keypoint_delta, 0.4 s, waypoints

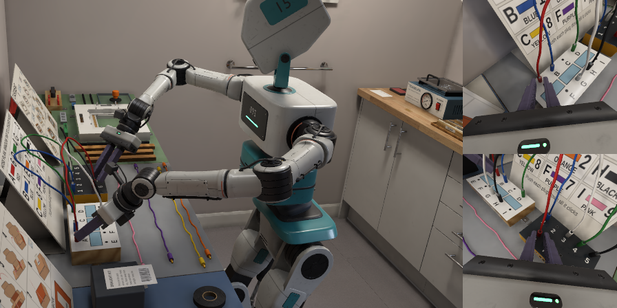R -352 765 1523, -39 72 -57, -83 -2 56, 20. L -312 764 1189, -65 73 22, 33 1 94, 20. Base. Camera 840, 4 39 92, 100 -10 0

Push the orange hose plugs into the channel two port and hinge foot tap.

R519433517534552572527542557 L525420505572551462557540470 B500500500
